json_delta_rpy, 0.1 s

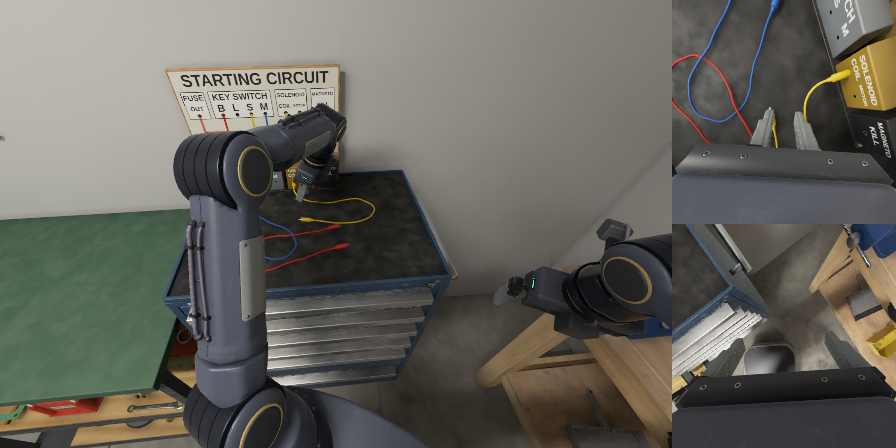R 376 -176 148, 34 0 -94, 0 -100 0, 110. L 542 372 88, -3 34 -94, 99 11 0, 28. Base. Head 25 45. Camera 46 35 560, 64 30 -71, 43 -90 0

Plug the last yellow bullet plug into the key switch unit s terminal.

{"left": {"position": {"x": -4.8, "y": -5.1, "z": -7.2}, "rotation": {"roll": -0.1, "pitch": 0.2, "yaw": 3.4}}}
